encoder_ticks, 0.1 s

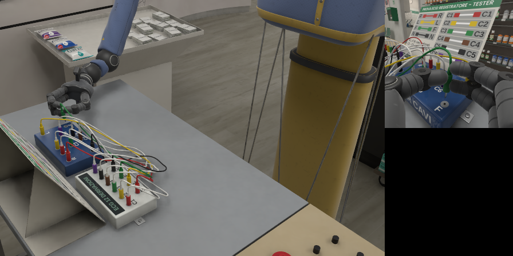R joints 16 68 -66 87 38 26 158, 730 -505 102, 84 54 -4, 54 -84 -1, 1, tips 0 -13 159, 15 10 161, -15 12 161. Torso joints 928. Base. Camera 1382 607 836, -64 -55 -54, -67 75 3
2226,2826,1294,3040,2481,2345,3844,1,0,-13,159,15,10,161,-15,12,161,928,0,0,2048

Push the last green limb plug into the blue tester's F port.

2223,2823,1296,3038,2487,2343,3844,0,0,-1,152,15,0,155,-15,1,155,927,0,0,2048
